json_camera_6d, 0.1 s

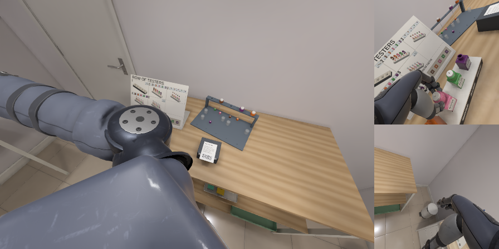R 468 378 -52, 0 63 77, 89 -36 29, 96, tips 15 -12 123, 21 106 124, 4 106 125, -13 107 122, -28 104 102. L -303 4 776, 2 63 78, -72 55 -43, 20, tips 15 -28 124, 24 -62 126, 6 -64 125, -10 -43 56, -22 -41 51. Base. Head 63 51. Camera 724, 0 -63 -77
{"right": {"position": [0.468, 0.378, -0.052], "rotation": [-0.460, -0.688, 0.561, 0.888, -0.356, 0.291], "gripper": 0.096, "thumb": [0.015, -0.012, 0.123], "index": [0.021, 0.106, 0.124], "middle": [0.004, 0.106, 0.125], "ring": [-0.013, 0.107, 0.122], "little": [-0.028, 0.104, 0.102]}, "left": {"position": [-0.303, 0.004, 0.776], "rotation": [0.693, 0.552, -0.463, -0.721, 0.546, -0.427], "gripper": 0.020, "thumb": [0.015, -0.028, 0.124], "index": [0.024, -0.062, 0.126], "middle": [0.006, -0.064, 0.125], "ring": [-0.010, -0.043, 0.056], "little": [-0.022, -0.041, 0.051]}, "base": [0.000, 0.000, 0.000], "head": [1.094, 0.886]}

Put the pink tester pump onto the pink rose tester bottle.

{"right": {"position": [0.468, 0.378, -0.052], "rotation": [-0.460, -0.688, 0.561, 0.888, -0.356, 0.291], "gripper": 0.096, "thumb": [0.015, -0.012, 0.123], "index": [0.021, 0.106, 0.124], "middle": [0.004, 0.106, 0.125], "ring": [-0.013, 0.107, 0.122], "little": [-0.028, 0.104, 0.102]}, "left": {"position": [-0.303, 0.008, 0.779], "rotation": [0.693, 0.552, -0.463, -0.721, 0.546, -0.428], "gripper": 0.005, "thumb": [0.018, -0.051, 0.116], "index": [0.022, -0.049, 0.121], "middle": [0.006, -0.054, 0.121], "ring": [-0.010, -0.043, 0.055], "little": [-0.021, -0.041, 0.052]}, "base": [0.000, 0.000, 0.000], "head": [1.092, 0.885]}
